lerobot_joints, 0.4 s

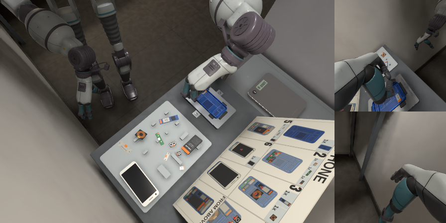R joints -11 12 -29 105 -37 -66 78, 337 -121 573, 0 1 -100, 82 -57 0, 119, tips 21 -14 152, 30 130 154, 6 130 155. L joints 28 38 -14 102 74 -83 -57, 594 263 888, 6 -2 -100, -21 98 -3, 0, tips 24 -44 133, 27 -71 136, 9 -56 79. Torso joints 549. Base. Camera 832 25 1482, -33 19 -93, 38 92 5
{"right_j1.pos": -11.5, "right_j2.pos": 12.5, "right_j3.pos": -29.0, "right_j4.pos": 104.7, "right_j5.pos": -37.3, "right_j6.pos": -66.5, "right_j7.pos": 77.6, "right_grip.pos": 100, "right_thumb_x.pos": 21.3, "right_thumb_y.pos": -13.6, "right_thumb_z.pos": 151.9, "right_index_x.pos": 29.9, "right_index_y.pos": 129.6, "right_index_z.pos": 153.6, "right_middle_x.pos": 5.8, "right_middle_y.pos": 130.3, "right_middle_z.pos": 154.5, "left_j1.pos": 28.1, "left_j2.pos": 38.2, "left_j3.pos": -13.8, "left_j4.pos": 101.8, "left_j5.pos": 73.5, "left_j6.pos": -83.2, "left_j7.pos": -57.3, "left_grip.pos": 0, "left_thumb_x.pos": 23.9, "left_thumb_y.pos": -43.8, "left_thumb_z.pos": 133.3, "left_index_x.pos": 27.0, "left_index_y.pos": -70.5, "left_index_z.pos": 135.7, "left_middle_x.pos": 8.6, "left_middle_y.pos": -55.6, "left_middle_z.pos": 79.1, "t1.pos": 548.7, "forward.pos": 0.0, "left.pos": 0.0, "turn_left.pos": 0.0}

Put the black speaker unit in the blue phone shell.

{"right_j1.pos": -11.4, "right_j2.pos": 12.5, "right_j3.pos": -29.0, "right_j4.pos": 104.8, "right_j5.pos": -37.4, "right_j6.pos": -66.5, "right_j7.pos": 77.5, "right_grip.pos": 100, "right_thumb_x.pos": 21.2, "right_thumb_y.pos": -13.5, "right_thumb_z.pos": 151.9, "right_index_x.pos": 30.0, "right_index_y.pos": 129.5, "right_index_z.pos": 153.6, "right_middle_x.pos": 5.7, "right_middle_y.pos": 130.2, "right_middle_z.pos": 154.5, "left_j1.pos": 18.4, "left_j2.pos": 37.2, "left_j3.pos": -10.4, "left_j4.pos": 112.9, "left_j5.pos": 61.6, "left_j6.pos": -68.9, "left_j7.pos": -60.5, "left_grip.pos": 0, "left_thumb_x.pos": 25.4, "left_thumb_y.pos": -49.0, "left_thumb_z.pos": 130.3, "left_index_x.pos": 27.6, "left_index_y.pos": -64.8, "left_index_z.pos": 132.9, "left_middle_x.pos": 8.6, "left_middle_y.pos": -54.8, "left_middle_z.pos": 79.7, "t1.pos": 548.4, "forward.pos": 0.0, "left.pos": 0.2, "turn_left.pos": 0.0}
